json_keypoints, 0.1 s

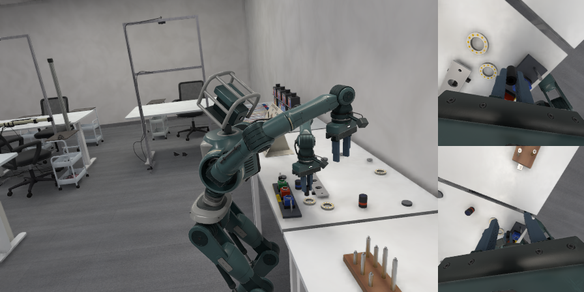R 500 -245 329, 1 1 -100, -57 -82 -1, 49. L 376 -81 116, 0 0 -100, -75 -66 0, 17. Base. Camera 439 -1316 747, -31 89 -32, 95 29 -11
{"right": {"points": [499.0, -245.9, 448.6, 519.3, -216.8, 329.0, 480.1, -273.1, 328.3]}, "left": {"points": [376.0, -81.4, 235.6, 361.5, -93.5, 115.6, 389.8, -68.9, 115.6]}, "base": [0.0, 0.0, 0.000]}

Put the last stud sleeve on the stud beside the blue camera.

{"right": {"points": [499.0, -246.1, 448.5, 519.3, -217.0, 328.9, 480.2, -273.3, 328.2]}, "left": {"points": [340.8, -105.2, 253.6, 333.2, -112.0, 133.6, 347.7, -98.0, 133.6]}}
